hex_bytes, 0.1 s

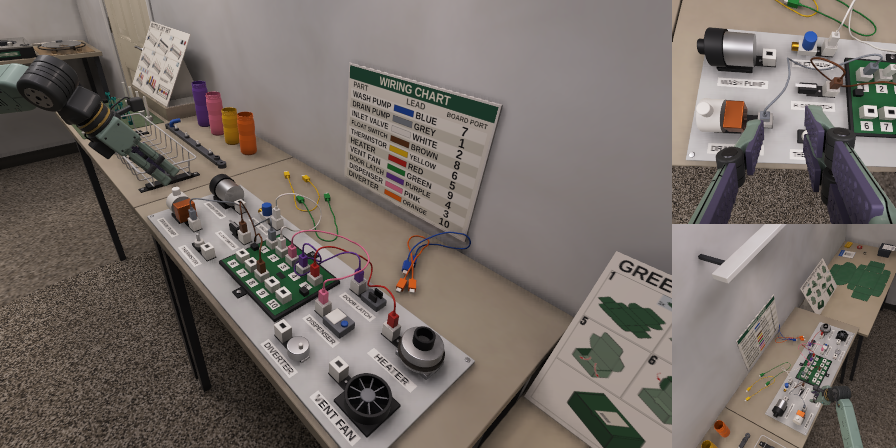R -367 392 759, 46 82 34, 68 -8 -73, 34. Base. Camera 1450, 2 57 82, 100 -3 0

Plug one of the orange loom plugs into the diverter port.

800800800800800800B6F8537BC800
